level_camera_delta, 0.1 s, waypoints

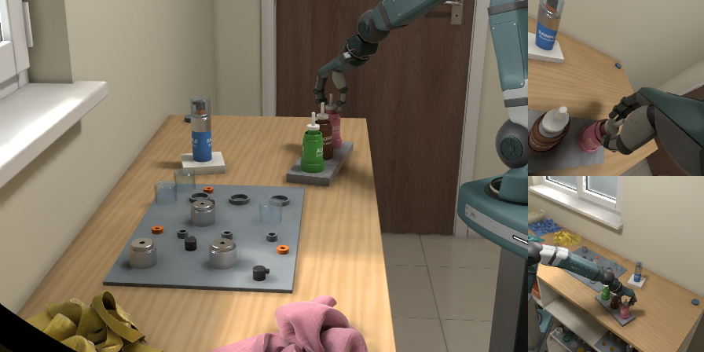R 163 483 1762, 0 100 0, -65 0 76, 32, tips 15 23 124, 24 70 125, 6 70 125. Base. Camera 1411, 0 35 94, 100 1 0

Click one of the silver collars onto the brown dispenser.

R500494500499499500513t500489500i500511500m500511500 B500500499
